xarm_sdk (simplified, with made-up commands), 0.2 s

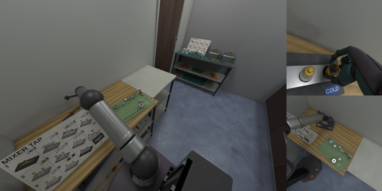R 816 -47 79, 4 7 -100, 97 -26 2, 19, tips 1 23 125, 28 69 125, 7 45 66, -10 42 59, -21 40 54. Base. Camera -4 90 756, 46 -56 -68, -77 -64 0
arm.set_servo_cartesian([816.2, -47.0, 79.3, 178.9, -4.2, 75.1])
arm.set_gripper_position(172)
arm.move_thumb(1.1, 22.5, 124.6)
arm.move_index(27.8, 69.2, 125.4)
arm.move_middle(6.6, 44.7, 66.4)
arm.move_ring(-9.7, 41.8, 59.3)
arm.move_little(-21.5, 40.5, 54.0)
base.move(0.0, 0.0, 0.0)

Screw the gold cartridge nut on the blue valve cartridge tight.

arm.set_servo_cartesian([816.2, -46.8, 79.5, 178.9, -4.2, 75.1])
arm.set_gripper_position(57)
arm.move_thumb(-3.9, 32.5, 124.6)
arm.move_index(31.8, 60.2, 125.4)
arm.move_middle(6.6, 44.7, 68.4)
arm.move_ring(-9.7, 41.9, 60.2)
arm.move_little(-20.9, 40.7, 55.5)
base.move(0.0, 0.1, 0.0)
